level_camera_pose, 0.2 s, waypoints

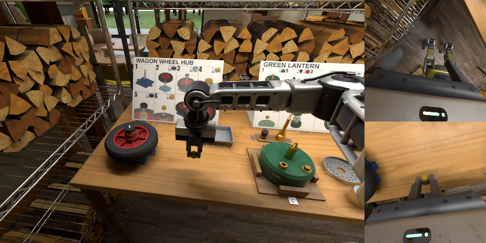R 38 394 351, 0 100 0, 99 0 -13, 21. L -293 163 21, 0 100 0, 91 0 40, 110. Base. Head -24 37. Camera 474, 0 60 80, 100 0 0
R510599338500600500599500487021 L427541255500600500591500540110 B500500500 E500500

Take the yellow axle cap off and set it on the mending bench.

R511610337500600500599500487000
